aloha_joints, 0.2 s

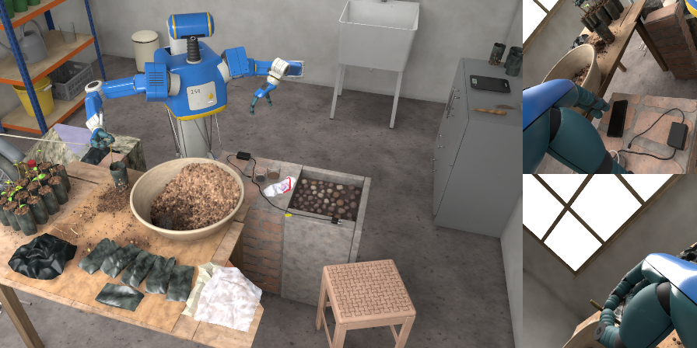R joints -55 59 49 121 113 -5 54, 415 -539 969, 85 53 -2, 53 -85 1, 0, tips 18 38 106, 19 52 108, 7 45 63. L joints 36 77 -8 125 116 -83 -24, 400 204 936, 0 0 -100, -17 98 0, 96, tips 15 12 123, 21 -106 124, 4 -106 125. Torso joints 428. Base. Camera 2153 -732 2137, -68 36 -63, 47 88 0
[0.635, 1.352, -0.134, 2.190, 2.027, -1.441, -0.416, 1.00, 0.015, 0.012, 0.123, 0.021, -0.106, 0.124, 0.004, -0.106, 0.125, -0.955, 1.022, 0.861, 2.119, 1.966, -0.082, 0.937, 0.00, 0.018, 0.038, 0.106, 0.019, 0.052, 0.108, 0.007, 0.045, 0.063, 0.428, 0.000, 0.000, 0.000]

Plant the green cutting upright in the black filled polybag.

[0.638, 1.351, -0.136, 2.190, 2.026, -1.441, -0.415, 1.00, 0.015, 0.012, 0.123, 0.021, -0.106, 0.124, 0.004, -0.106, 0.125, -1.115, 1.073, 0.875, 2.186, 2.002, 0.093, 1.015, 0.00, 0.018, 0.042, 0.104, 0.020, 0.047, 0.105, 0.007, 0.045, 0.063, 0.428, 0.000, 0.000, 0.000]
